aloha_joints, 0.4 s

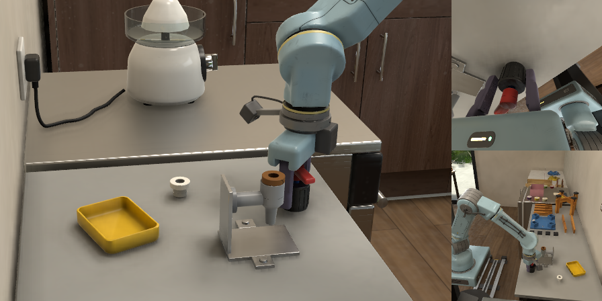R joints 40 30 34 110 -37 55 -149, 512 -115 25, 0 0 -100, -62 -78 0, 50. Torso joints 416. Camera 820 789 495, -20 -89 -41, -98 20 3
[0.698, 0.526, 0.602, 1.919, -0.647, 0.952, -2.608, 0.69, 0.416]

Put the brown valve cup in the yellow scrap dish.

[0.710, 0.438, 0.645, 1.824, -0.621, 1.148, -2.706, 0.55, 0.416]
